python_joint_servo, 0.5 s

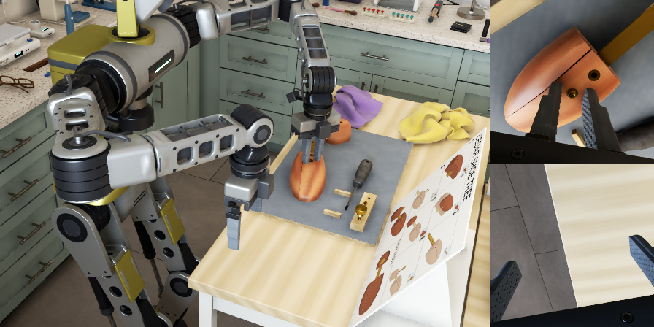R joints 106 57 -101 115 -81 88 -124, 398 -233 160, 0 0 -100, 0 100 0, 110. L joints 103 44 -116 108 -86 71 -162, 420 187 69, 0 0 -100, 69 73 0, 22. Torso joints 435. Base. Camera 684 -1082 876, -27 79 -55, 94 35 4
right.servo_j([1.850, 0.999, -1.770, 2.000, -1.419, 1.542, -2.158])
right.gripper.move(0.110)
left.servo_j([1.792, 0.771, -2.025, 1.892, -1.509, 1.242, -2.827])
left.gripper.move(0.022)
torso.move(0.435)
base.move(0.000, 0.000, 0.000)

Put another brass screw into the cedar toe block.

right.servo_j([1.850, 1.000, -1.770, 1.999, -1.418, 1.542, -2.160])
left.servo_j([1.802, 0.616, -1.995, 1.676, -1.405, 1.269, -2.626])
